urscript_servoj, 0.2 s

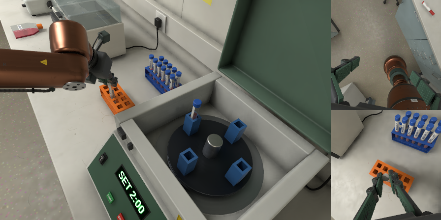R joints 114 -16 133 96 115 56 -67, 772 -266 133, 53 -2 -85, -4 -100 1, 19. L joints 135 83 -111 84 -58 104 -156, 485 349 434, 0 0 -100, 0 -100 0, 138. Torso joints 435. Camera 264 -524 608, 66 7 -75, 18 -98 6
servoj([1.9911, -0.2758, 2.3252, 1.6784, 1.9984, 0.9736, -1.1700]) # right
rq_move(220) # right
servoj([2.3638, 1.4468, -1.9413, 1.4691, -1.0114, 1.8127, -2.7302]) # left
rq_move(0) # left
set_torso([0.435])

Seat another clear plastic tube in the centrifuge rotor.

servoj([2.0531, -0.2598, 2.2881, 1.6883, 1.9157, 1.0268, -1.1214]) # right
rq_move(234) # right
servoj([2.3643, 1.4476, -1.9412, 1.4700, -1.0115, 1.8127, -2.7298]) # left
